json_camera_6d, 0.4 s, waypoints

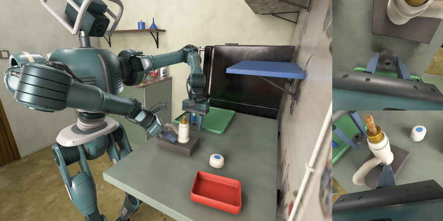R 27 113 705, 71 58 40, 23 34 -91, 0. L 130 71 800, 0 93 36, -84 -20 51, 43. Base. Camera 1308, 0 -93 -36
{"right": {"position": [0.027, 0.113, 0.705], "rotation": [0.662, -0.741, -0.109, 0.234, 0.343, -0.910], "gripper": 0.000}, "left": {"position": [0.130, 0.071, 0.800], "rotation": [-0.542, 0.301, -0.784, -0.840, -0.197, 0.505], "gripper": 0.043}, "base": [0.000, 0.000, 0.000]}

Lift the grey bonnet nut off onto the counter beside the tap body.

{"right": {"position": [0.026, 0.128, 0.710], "rotation": [0.690, -0.717, -0.100, 0.231, 0.349, -0.908], "gripper": 0.000}, "left": {"position": [0.131, 0.110, 0.814], "rotation": [-0.542, 0.299, -0.785, -0.840, -0.195, 0.506], "gripper": 0.033}, "base": [0.000, 0.000, 0.000]}
